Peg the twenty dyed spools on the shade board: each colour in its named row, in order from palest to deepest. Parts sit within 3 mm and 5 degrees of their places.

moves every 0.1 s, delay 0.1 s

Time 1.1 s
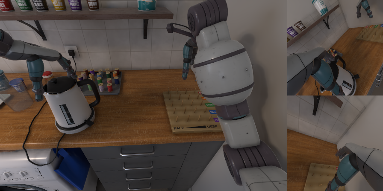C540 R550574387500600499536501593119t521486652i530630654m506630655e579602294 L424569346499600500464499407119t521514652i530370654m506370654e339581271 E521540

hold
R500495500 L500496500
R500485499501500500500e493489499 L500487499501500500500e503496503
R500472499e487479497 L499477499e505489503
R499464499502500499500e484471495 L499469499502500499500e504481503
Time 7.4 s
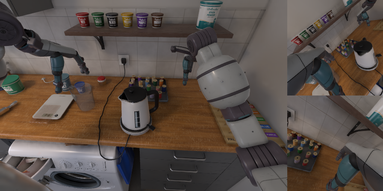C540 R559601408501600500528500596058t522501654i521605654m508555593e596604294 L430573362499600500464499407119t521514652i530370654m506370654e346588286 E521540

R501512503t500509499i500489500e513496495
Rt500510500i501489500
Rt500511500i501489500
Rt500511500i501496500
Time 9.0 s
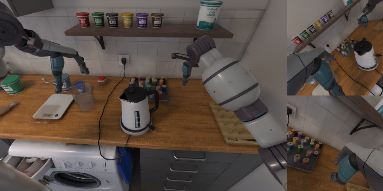C540 R560605410500600500526500596018t521531653i523584654m509554593e606597292 L430573362499600500464499407119t521514652i530370654m506370654e347588286 E521540

hold
R501500499
R502500499 B500500502
R504500498 B501500503
R506500497500501500500 B501501505
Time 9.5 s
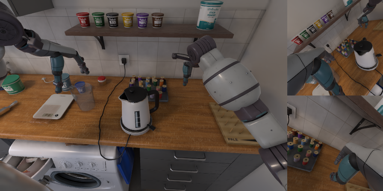C540 R560605409500600500526500596019t521531653i523585654m509555593e606597292 L430573362499600500464499407119t521514652i530370654m506370654e347588287 E521540

R509500496 B501501506
R511500495500502500500 B501501508
R513500493 B502501509
R516500492500502500500 B502502511
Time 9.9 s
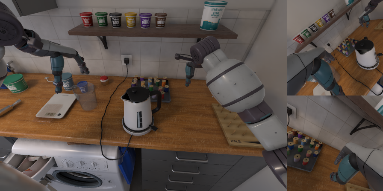C540 R565605407500600501529499596019t521531653i523585654m509555593e609598290 L430573362499600500464499407119t521514652i530370654m506370654e347588286 E521540

R518500491499503500500 B502502512
R519500490499503500500 B502502514
R520500489500503500500 B503502515
R522500487500503500500e516501486 B503502516
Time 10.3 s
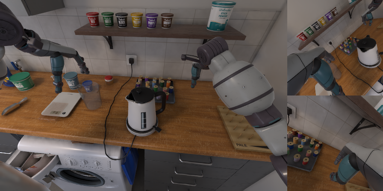C540 R571605404500600500532500595019t521531653i523585654m509555593e612599286 L430573362499600500464499407119t521514652i530370654m506370654e347588287 E521540

R524500486500503500500e517500486 B503503517
R527500485500504500500 B504503519
R526501484499504500500 B504503520
R527500484499504500500 B504503521
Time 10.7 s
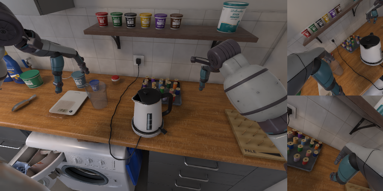C540 R581605398500600501536499593019t521531653i523585654m509555593e619600280 L430573362499600500464499407119t521514652i530370654m506370654e347588287 E521540

R529500482500504500500 B504503521
R530500480500505500500 B504503522
R530500479500505500500 B504503523
R531500478499505500500e519499478 B504504525
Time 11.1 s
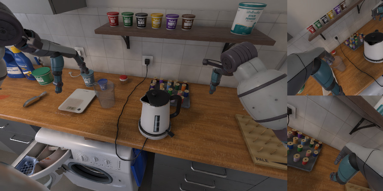C540 R594605389500600501543499590019t521531653i523585654m509555593e627601271 L430573362499600500464500407119t521514652i530370654m506370654e347588286 E521540

R531500477499505500500 B505504525
R531500476499505500500 B505504526
R531501475500505500500 B505504526
R532501474500506500500 B504504526
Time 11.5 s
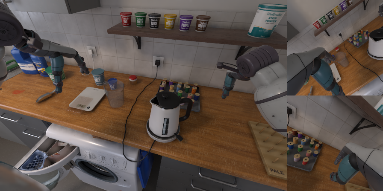C540 R605605381500600500548500588019t521531653i523585654m509555593e633601262 L430573362499600500464500407119t521514652i530370654m506370654e348588287 E521540

R531500472500506500500 B504504526
R530499472499505500500 B505504526
R530500471499505500500e518496470 B505504527
R530500472499505500500 B505504527
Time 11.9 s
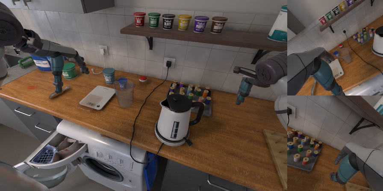C540 R618605370500600500555500584019t521531653i523585654m509555593e640602251 L430573362499600500464500407119t521514652i530370654m506370654e347588288 E521540

R530501471500505500500 B505504527
R528500470500505500500 B505503526
R527500470499506500500 B505503526
R526500470499506500500 B504504525
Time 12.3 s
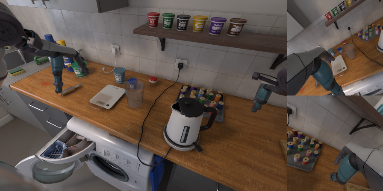C540 R630605358500600501561499579019t521531653i523585654m509555593e646601237 L430573362499600500464500407119t521514652i530370654m506370654e347588287 E521540

R526501471499505500500 B504504525
R524500471500504500500 B504504524
R523499471500505500500 B505503524
R522500471500505500500e511490468 B505503523
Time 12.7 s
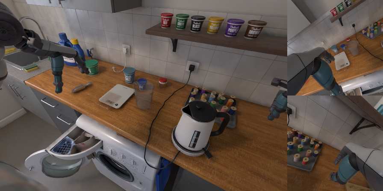C540 R640605346500600501566499575019t521531653i523585654m509555593e651599225 L430573362499600500464500407119t521514652i530370654m506370654e348588287 E521540

R521501472499505500500 B504503523
R520501473499504500500 B504503521
R517500474500504500500 B504503520
R516499476500504500500 B503503519
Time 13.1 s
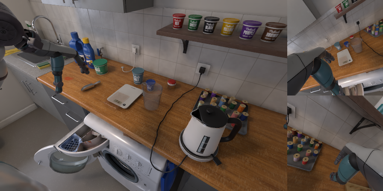C540 R648605334500600500571500570019t521531653i523585654m509555593e654596212 L430573362499600500464500407119t521514652i530370654m506370654e347588287 E521540

R516500477500504500500 B503503519
R515500478499503500500 B503503517
R513500479499503500500 B503502515
R511500482500503500500 B503502514
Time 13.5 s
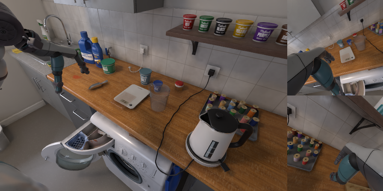C540 R654605325500600500574500567019t521531653i523585654m509555593e657592201 L430573362499600500464500407119t521514652i530370654m506370654e347588287 E521540

R510501483 B502502513
R510500485500502500500 B502502512
R507500486499502501500 B502501510
R506500488500502501500 B502501508
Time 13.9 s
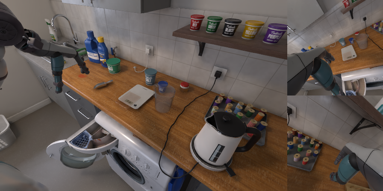C540 R658605319500600500577500564019t521531653i523585654m509555593e658588193 L430573362499600500464499407119t521514652i530370654m506370654e347588287 E521540

R506500491 B501501507
R505501493500501500500 B501501506
R502499495
R501500497 B500500502
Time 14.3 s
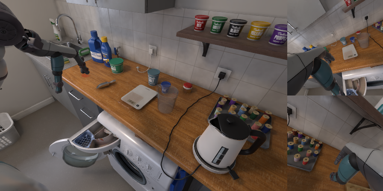C540 R660605315500600500578500563019t521531653i523585654m509555593e659585189 L430573362499600500464499407119t521514652i530370654m506370654e347588287 E521540

hold
hold
hold
hold
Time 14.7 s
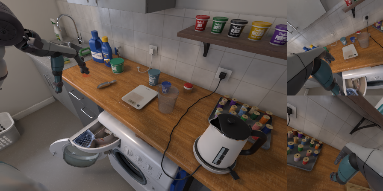C540 R660605314500600500578500563019t521531653i523585654m509555593e659584188 L430573362499600500464499407119t521514652i530370654m506370654e347588287 E521540

hold
E495499
E477497
E447493
E411488
E380483
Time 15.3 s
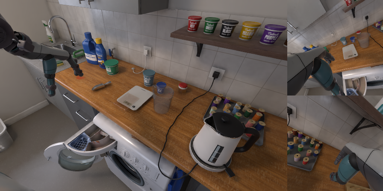C540 R654605325500600500573500568019t521531653i523585654m509555593e661585199 L421573357499600500471499404119t521514652i530370654m506370654e343588275 E517540

E359480
E352479
E358480
E378483
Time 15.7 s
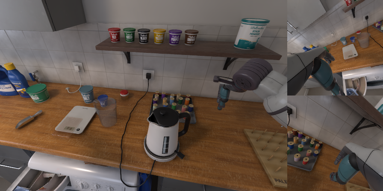C535 R585607388500600500529500596019t521531653i523585654m509555593e655586283 L368575299499600499522499403119t521514652i530370654m506370654e341589190 E487535

E410487
hold
hold
hold
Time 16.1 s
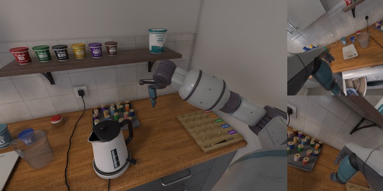C532 R510608409500600500486500599019t521531653i523585654m509555593e617588342 L350576236500600499561499421119t521514652i530370654m506370654e372591125 E462532

hold
hold
hold
hold
R495516501500497500500
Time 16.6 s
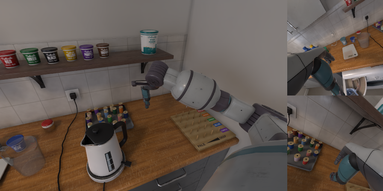C532 R504608409500600500483500599019t521531653i523585654m509555593e614588346 L350576232500600499564499423119t521514652i530370654m506370654e375591122 E461532

R487531503501493500500
R472536505501489501500
R458525509501487501500
R448516511501485502500
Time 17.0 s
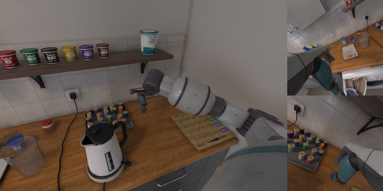C532 R497619410499600501473499596019t521531653i523585654m509555593e611593345 L350576232500600499564499423119t521514652i530370654m506370654e375591122 E461532

R444510512502483502500
R444507511502482502500
R444505511502481502500
R445505511503480502500
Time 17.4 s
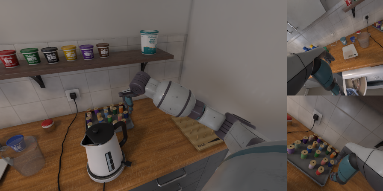C532 R475623415498600501451498587019t521531653i523585654m509555593e594602350 L350576232500600499564499423119t521514652i530370654m506370654e375591122 E461532

R446506511503480502500
R447507511502480502500
R446506511502480503500
R445506512502480503500
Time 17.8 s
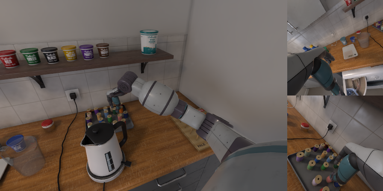C532 R453626419496600503429495570019t521531653i523585654m509555593e576606355 L350576232500600499564499423119t521514652i530370654m506370654e375591122 E461532

R444506512502481502500
R444506512502482502500
R444507512502484502500
R445509512502486502500
